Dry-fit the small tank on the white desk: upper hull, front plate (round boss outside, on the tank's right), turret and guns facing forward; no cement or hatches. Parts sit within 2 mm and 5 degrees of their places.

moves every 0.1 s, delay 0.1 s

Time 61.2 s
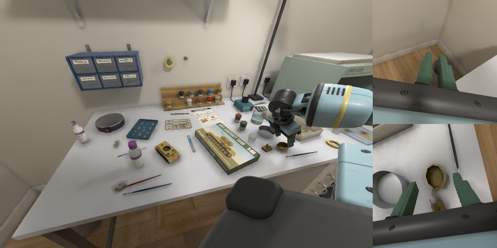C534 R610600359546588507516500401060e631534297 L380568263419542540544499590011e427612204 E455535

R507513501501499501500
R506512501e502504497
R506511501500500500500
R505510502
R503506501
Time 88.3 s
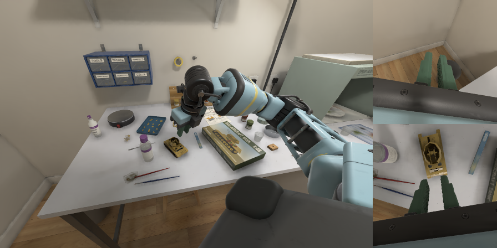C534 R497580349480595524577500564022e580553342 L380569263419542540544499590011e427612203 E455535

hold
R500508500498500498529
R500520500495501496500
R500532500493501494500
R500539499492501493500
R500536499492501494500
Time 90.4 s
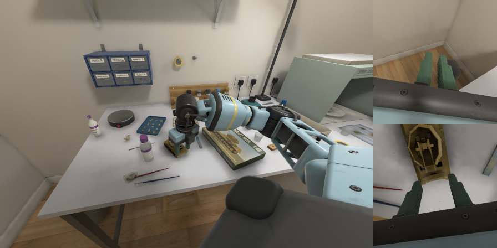C534 R497604349493599509578500563046e576562341 L380569263419542540544499590011e427612203 E455535

R499505500499500501500
hold
R500502500500500500500
R500502500
hold
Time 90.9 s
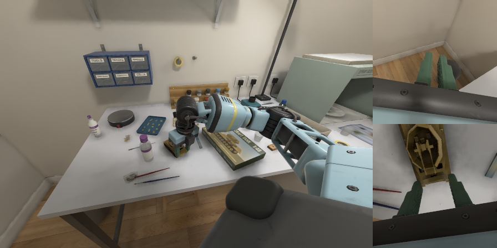C534 R496606349492599508578501563046e577563341 L380569263419542540544499590011e427612203 E455535

R500500500
hold
hold
hold
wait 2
R500500500500500500491
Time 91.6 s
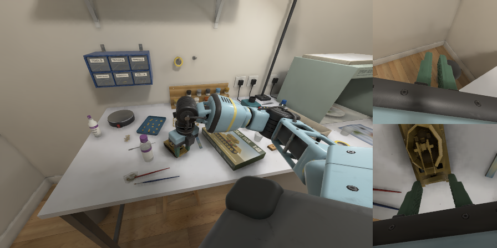C534 R496606349492599509578500563046e576563341 L380569263419542540544499590011e427612203 E455535

hold
hold
hold
hold
R501500500
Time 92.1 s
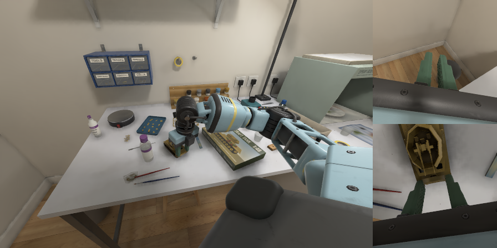C534 R496606349492599509578501563037e576563341 L380569263419542540544499590011e427612203 E455535

R501501499
R502501498
hold
R502501498
hold
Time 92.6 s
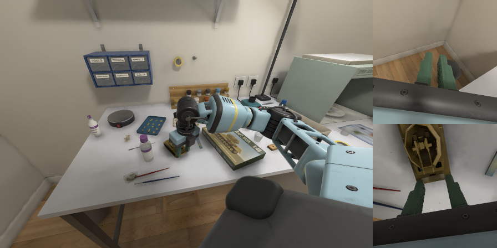C534 R497606348492599509578501563037e577563341 L380569263419542540544499590011e427612203 E455535

R501501499
hold
hold
R500500500500500500509
hold
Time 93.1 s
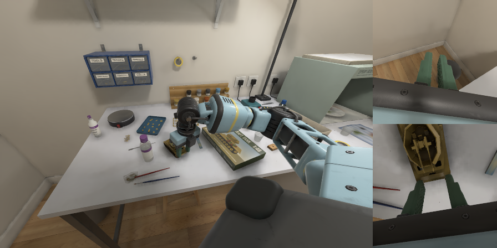C534 R498607348492599509578501563037e578563341 L380569263419542540544499590011e427612203 E455535

hold
hold
hold
R501493499
R502484498
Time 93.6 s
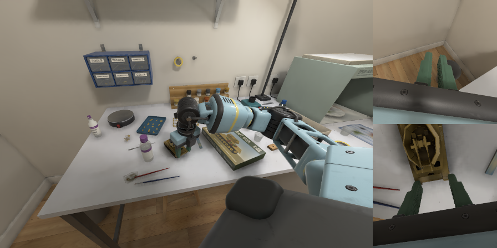C534 R498606348492599509578501563046e578563341 L380569263419542540544499590011e427612203 E455535

R502480498
R501482499
R500488499
hold
R500499500
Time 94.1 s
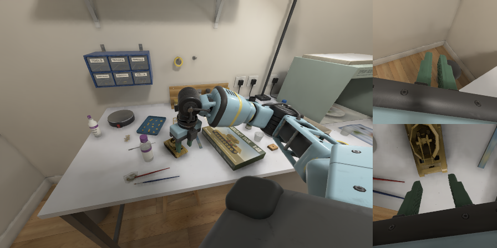C534 R498598347492599509578501563046e577560341 L380569263419542540544499590011e427612203 E455535

hold
R500500500500500500466
R498503500502501502500
R495508501506502504467
R495511501506502503500
R496511501504501502500
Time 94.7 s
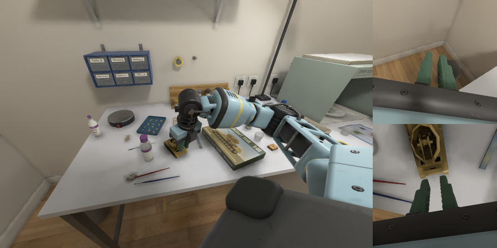C534 R497599347490599513579500562012e578561341 L380569263419542540544499590011e427612203 E455535

R497510501503501502500
R499509502
R499506501500500500500
hold
hold
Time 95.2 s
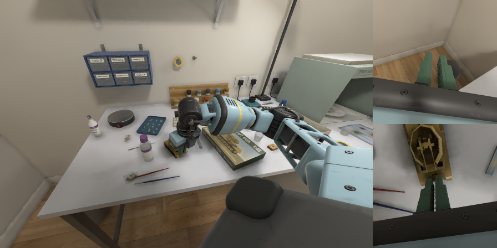C534 R496604348488598517580499560005e578563341 L380569263419542540544499590011e427612203 E455535

hold
R500501500
R500502501
R500503501
hold
R500502500
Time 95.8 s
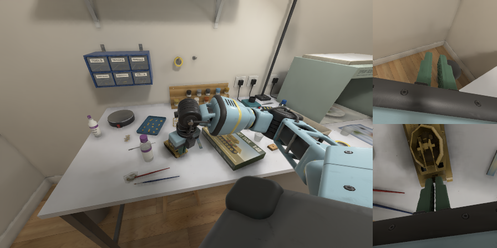C534 R496605348488598517580499561005e578563341 L380569263419542540544499590011e427612203 E455535

hold
R500502500
hold
R499502501
hold
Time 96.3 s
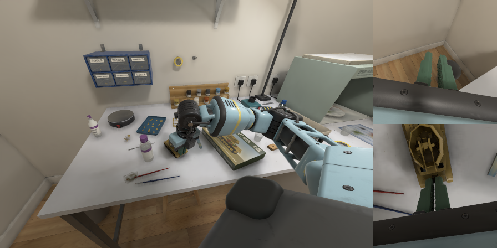C534 R496606348488598517580499561005e578563341 L380569263419542540544499590011e427612203 E455535

R500502500
R500500500
hold
hold
hold
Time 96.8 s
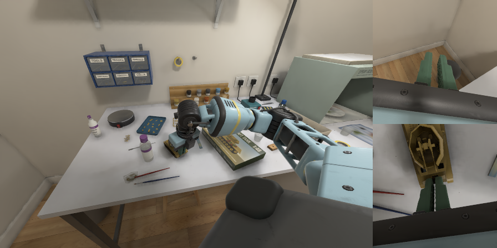C534 R495606348488598517580499561005e578563341 L380569263419542540544499590011e427612203 E455535

hold
hold
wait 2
R501501499
hold
R501501499
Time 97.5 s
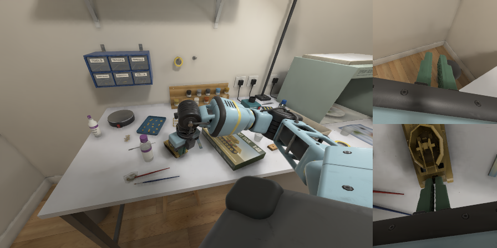C534 R496606348488598517580499561005e578563341 L380569263419542540544499590011e427612203 E455535

R501501498
R502501498
hold
R501501499
R501501499
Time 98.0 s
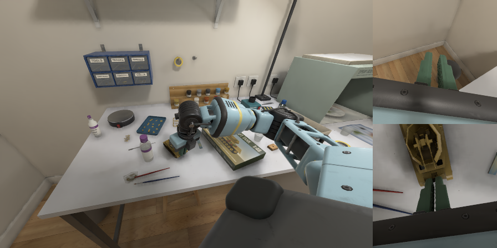C534 R496607347488598517579499561005e579563340 L380569263419542540544499590011e427612203 E455535

R501500499
hold
R500499500
R500497500
R501494499
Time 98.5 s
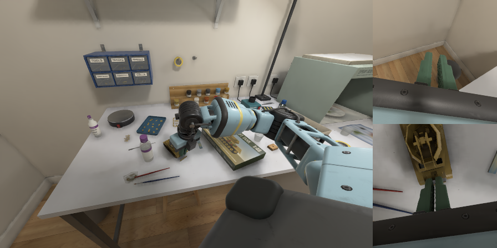C534 R497606347488598517580499561005e579563340 L380569263419542540544499590011e427612203 E455535

R501492498
R501494499
hold
R500500500
hold
R500500499500500501540
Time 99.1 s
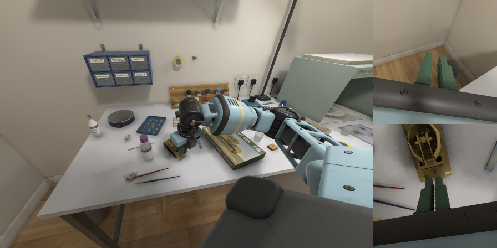C534 R497604346488598517580499561005e579562340 L380569263419542540544499590011e427612203 E455535

R502497497502500502540
R504494495504499503540
R506497492506499505529
R507502489507499506500
R507503490506498506500
